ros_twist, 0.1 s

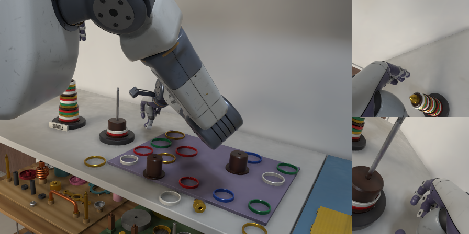R 660 -139 65, 20 17 -97, 85 45 25, 30, tips 24 13 108, 18 76 112, 6 42 77, -10 39 70, -21 38 63. L 640 109 338, 0 0 -100, -100 0 0, 96, tips 15 12 123, 21 -106 124, 4 -106 125, -13 -107 122, -28 -104 102. Base. Camera -427 -375 468, 94 11 -32, 14 -99 7

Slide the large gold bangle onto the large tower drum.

right_twist: {linear: {x: 0.000, y: 0.000, z: 0.000}, angular: {x: 0.00, y: 0.00, z: 0.00}}
right_gripper: {position: 0.031}
right_thumb: {thumb_x: 0.053, thumb_y: 0.002, thumb_z: -0.008}
right_index: {index_x: 0.002, index_y: -0.016, index_z: 0.018}
right_middle: {middle_x: -0.005, middle_y: 0.008, middle_z: 0.027}
right_ring: {ring_x: -0.009, ring_y: 0.001, ring_z: 0.030}
right_little: {little_x: -0.009, little_y: 0.001, little_z: 0.023}
left_twist: {linear: {x: 0.000, y: 0.000, z: 0.000}, angular: {x: 0.00, y: 0.00, z: 0.00}}
left_gripper: {position: 0.096}
left_thumb: {thumb_x: 0.000, thumb_y: 0.000, thumb_z: 0.000}
left_index: {index_x: 0.000, index_y: 0.000, index_z: 0.000}
left_middle: {middle_x: 0.000, middle_y: 0.000, middle_z: 0.000}
left_ring: {ring_x: 0.000, ring_y: 0.000, ring_z: 0.000}
left_little: {little_x: 0.000, little_y: 0.000, little_z: 0.000}
cmd_vel: {linear: {x: 0.000, y: 0.000}, angular: {z: 0.00}}
